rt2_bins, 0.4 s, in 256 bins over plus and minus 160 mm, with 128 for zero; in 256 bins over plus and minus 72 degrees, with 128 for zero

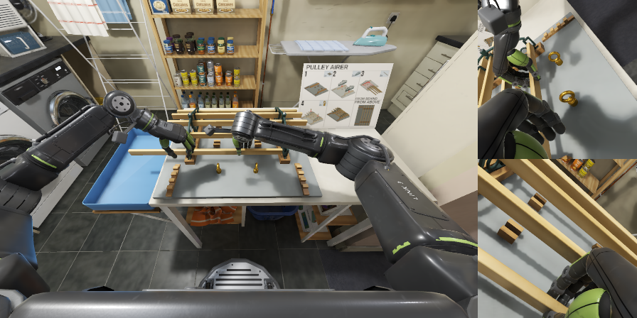R 543 1 75, -3 -1 -100, 100 2 -3, 8, tips 15 34 125, 21 58 126, 4 58 126, -13 57 122, -27 54 109. L 475 205 123, 0 -1 -100, -13 99 -1, 32, tips 14 -24 125, 21 -70 126, 4 -71 126, -13 -71 121, -28 -73 110. Base. Head 0 50. Camera 101 2 546, 64 0 -77, 0 -100 0

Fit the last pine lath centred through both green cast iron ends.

0 128 128 128 128 128 128 255 129 128 128 128 128 128 128 128 128 128 128 128 127 128 128 127 130 128 128 127 119 170 128 128 128 128 128 128 128 128 128 128 128 128 128 128 128 128 128 128 128 128
